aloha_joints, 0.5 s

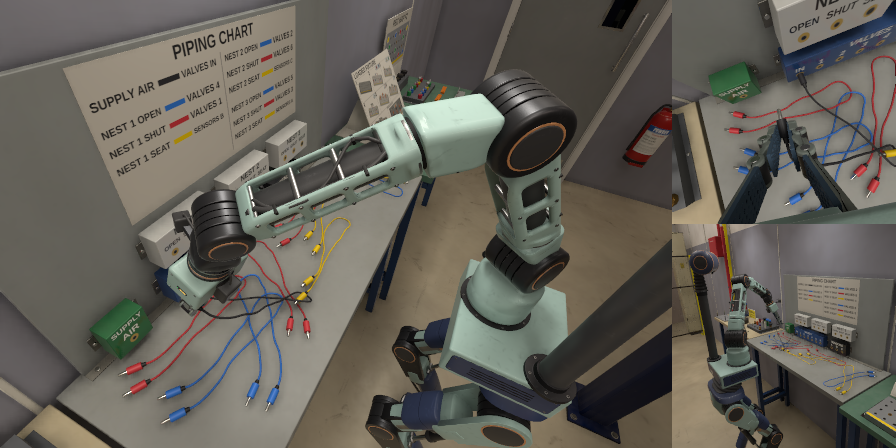R joints -51 30 -14 87 -15 47 55, 548 338 161, 42 -5 -91, -10 -99 1, 13. Torso joints 327. Base. Camera 204 568 696, 27 -69 -67, -90 -43 8
[-0.897, 0.517, -0.247, 1.527, -0.262, 0.823, 0.952, 0.10, 0.327, 0.000, 0.000, 0.000]

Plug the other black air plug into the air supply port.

[-0.835, 0.805, -0.183, 1.261, -0.230, 0.756, 0.872, 0.00, 0.327, 0.000, 0.000, 0.000]
